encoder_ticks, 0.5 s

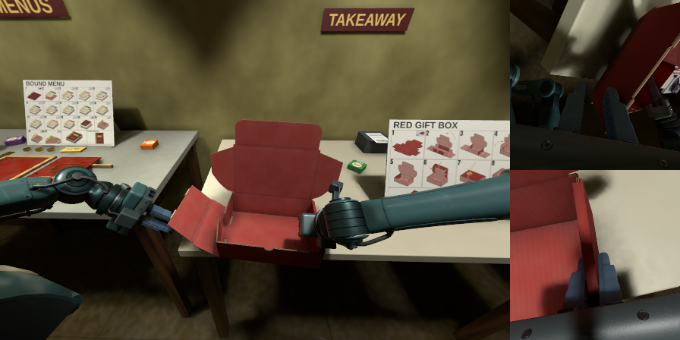R joints 108 19 -123 115 -125 58 -81, 476 -32 39, 55 12 -82, 21 -98 0, 9. L joints 57 101 -75 120 -45 46 -151, 355 316 78, 30 -68 -67, 44 -53 73, 22. Torso joints 306. Base. Head 17 34. Camera 114 26 453, 80 24 -56, 29 -96 0
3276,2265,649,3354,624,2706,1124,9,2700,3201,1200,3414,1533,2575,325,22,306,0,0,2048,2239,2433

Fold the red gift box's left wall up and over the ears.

3278,2272,646,3362,613,2689,1106,4,2739,3101,1281,3419,1466,2657,317,64,306,0,0,2048,2239,2433
